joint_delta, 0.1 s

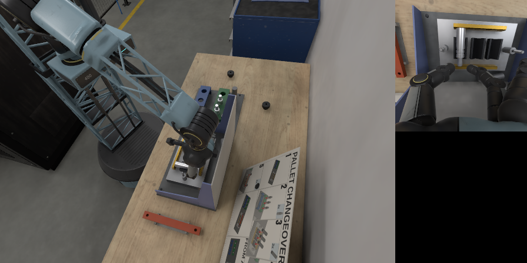R joints 21 52 25 84 -24 60 -99, 783 -75 106, -17 -1 -99, -34 94 5, 26, tips 0 -26 175, 30 124 157, 0 23 178, -30 124 157. Torso joints 559. Camera 1067 -304 849, -41 38 -83, 79 61 -11

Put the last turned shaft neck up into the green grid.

R498506498499498494501499t500501500i500499500m500499500r500500500
